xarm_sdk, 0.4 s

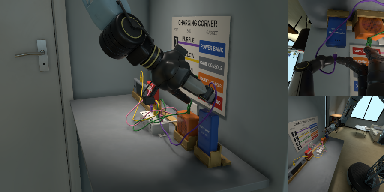R 850 265 184, 73 32 -60, -42 91 -3, 5, tips 0 -17 159, 30 93 177, 0 11 162, -30 93 177. Camera 773 -483 393, -11 96 -27, 99 11 -2
arm.set_servo_cartesian([849.9, 265.3, 184.1, -177.6, 53.2, -153.5])
arm.set_gripper_position(26)
arm.move_thumb(0.0, -17.2, 159.2)
arm.move_index(30.3, 93.3, 177.2)
arm.move_middle(0.0, 10.7, 161.6)
arm.move_ring(-30.3, 92.9, 176.7)

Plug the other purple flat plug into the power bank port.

arm.set_servo_cartesian([850.6, 264.7, 170.3, -177.6, 53.2, -153.5])
arm.set_gripper_position(0)
arm.move_thumb(0.0, -6.5, 152.8)
arm.move_index(30.3, 93.9, 177.0)
arm.move_middle(0.0, -6.4, 151.1)
arm.move_ring(-30.3, 93.3, 176.4)
